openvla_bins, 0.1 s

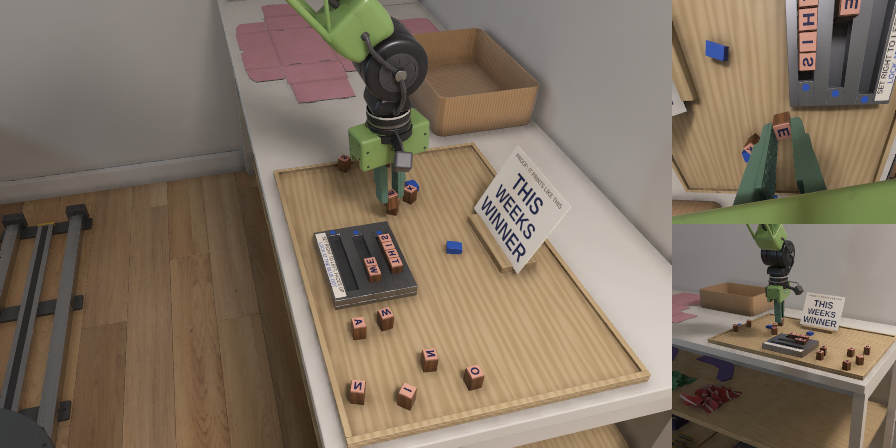R 87 -41 942, 7 75 66, -91 33 -27, 17. Camera 651, -1 -76 -65

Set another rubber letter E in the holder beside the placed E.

120 141 114 130 137 133 27
